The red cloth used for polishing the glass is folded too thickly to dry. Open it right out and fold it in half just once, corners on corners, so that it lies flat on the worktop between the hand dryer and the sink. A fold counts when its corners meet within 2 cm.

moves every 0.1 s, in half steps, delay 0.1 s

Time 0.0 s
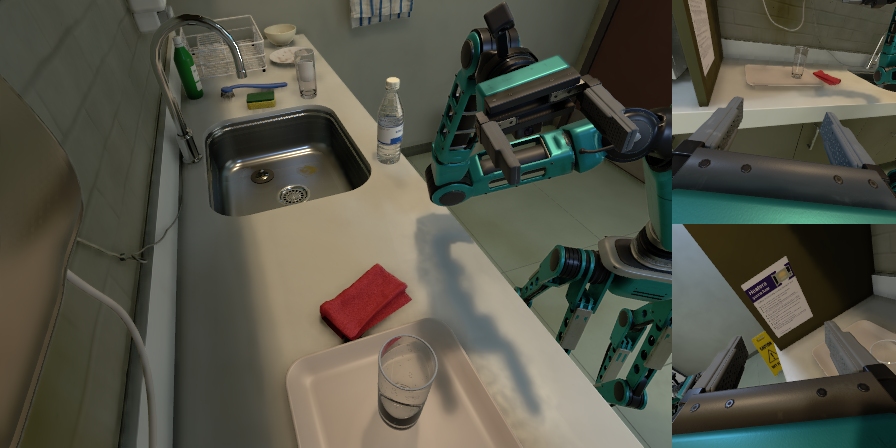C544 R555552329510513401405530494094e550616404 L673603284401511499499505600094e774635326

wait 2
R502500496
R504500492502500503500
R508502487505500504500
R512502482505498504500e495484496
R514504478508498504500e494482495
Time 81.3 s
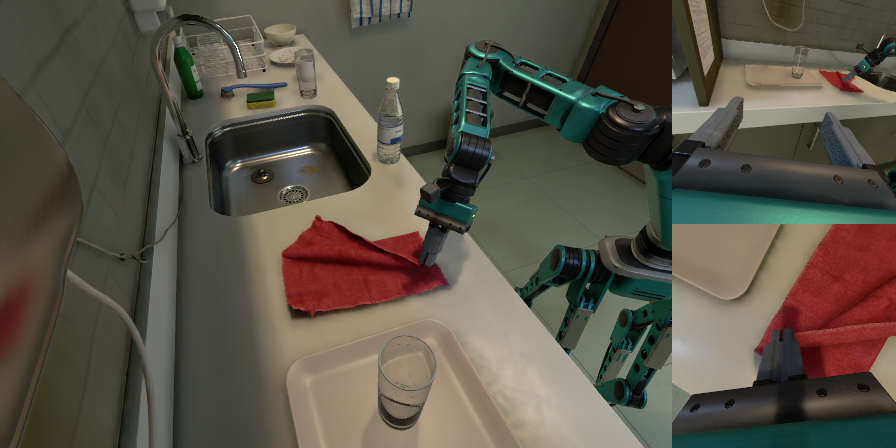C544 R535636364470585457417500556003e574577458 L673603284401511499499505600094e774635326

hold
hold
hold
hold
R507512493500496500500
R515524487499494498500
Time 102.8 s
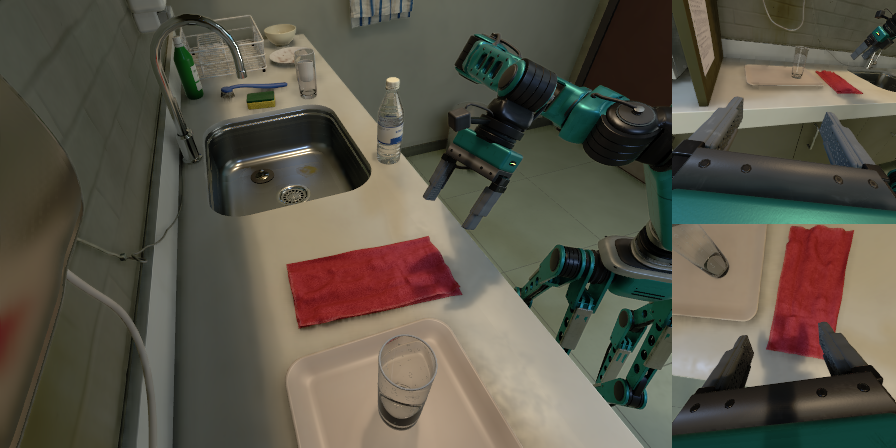C544 R541604367456585472445500584080e571573454 L673603284401511499499505600094e774635326

hold
hold
hold
hold
hold
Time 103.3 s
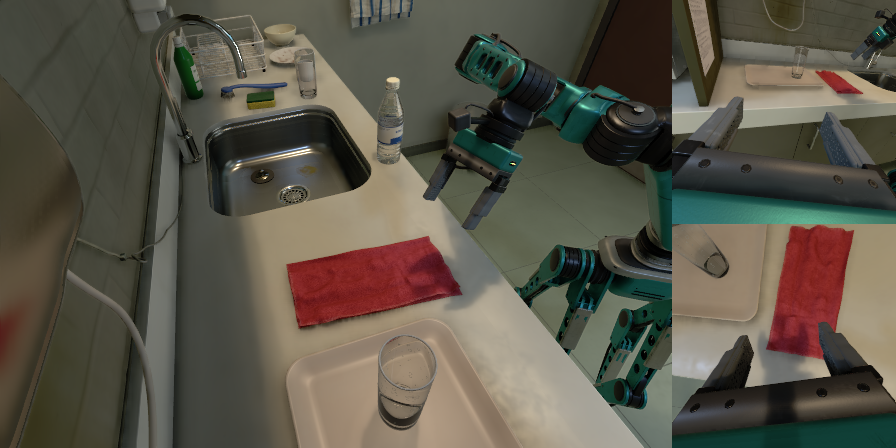C544 R541604367456585472445500584080e571573454 L673603284401511499499505600094e774635326

done
